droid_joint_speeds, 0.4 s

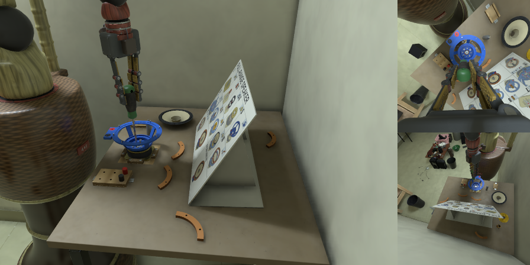R joints -1 -10 29 123 1 36 26, 397 10 216, 2 1 -100, 44 90 2, 31. Torso joints 251. Camera 828 -681 539, -26 83 -49, 95 30 -1

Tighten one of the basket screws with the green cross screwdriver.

[0.00, 0.01, 0.02, -0.03, -0.01, 0.01, -2.24, 0.84, 0.000]
